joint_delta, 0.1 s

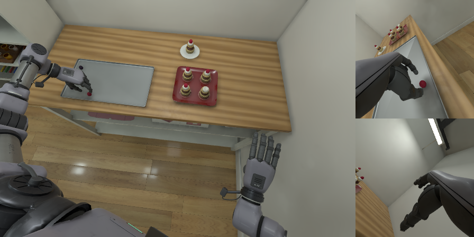R joints -29 20 141 162 12 -162, 416 -173 1003, 90 -3 -43, 42 30 86, 96, tips 15 -12 123, 26 105 124, 5 106 125, -16 106 122, -40 102 103. L joints 10 65 57 101 -86 -92, 359 655 852, 0 0 -100, -50 87 0, 24, tips 15 -19 125, 23 -73 125, 5 -44 74, -11 -40 66, -27 -38 59. Torso joints 437. Base. Camera 210 26 1524, 32 17 -93, 46 -89 0

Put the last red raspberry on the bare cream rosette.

Ri500500500m500500500r500500500 L533468462458490478492t500494500i499504500m500500500r500500499l500500500
